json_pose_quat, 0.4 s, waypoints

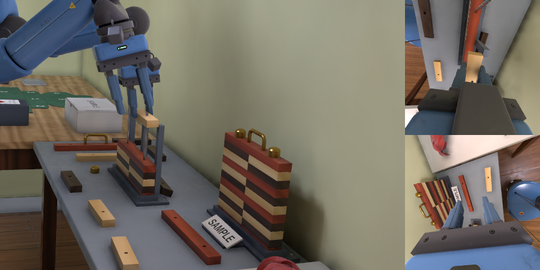R 402 -398 304, 28 -16 -95, -96 5 -29, 44. L 526 -39 214, 15 1 -99, 99 1 15, 30. Base. Camera 85 -1489 520, 38 90 -23, 93 -37 9
{"right": {"position": [0.402, -0.398, 0.304], "rotation": [0.048, -0.673, 0.722, -0.153], "gripper": 0.044}, "left": {"position": [0.526, -0.039, 0.214], "rotation": [0.049, 0.700, 0.710, 0.058], "gripper": 0.030}, "base": [0.000, 0.000, 0.000]}

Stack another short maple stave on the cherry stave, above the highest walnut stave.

{"right": {"position": [0.402, -0.399, 0.304], "rotation": [0.048, -0.677, 0.720, -0.147]}, "left": {"position": [0.526, -0.040, 0.180], "rotation": [0.050, 0.701, 0.709, 0.057], "gripper": 0.000}, "base": [0.001, 0.000, 0.000]}
